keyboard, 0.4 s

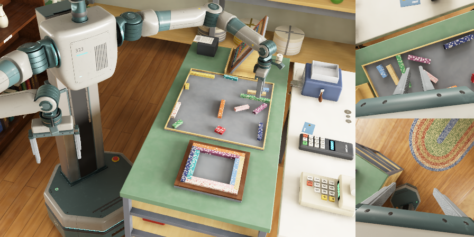R -374 1070 1042, 0 100 0, -98 0 -21, 128. L 471 1253 1710, 3 100 -1, -41 0 -91, 29. Base. Camera 1341, 3 64 77, 100 -4 0

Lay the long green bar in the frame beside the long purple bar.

L> f31 w34 q4 j1
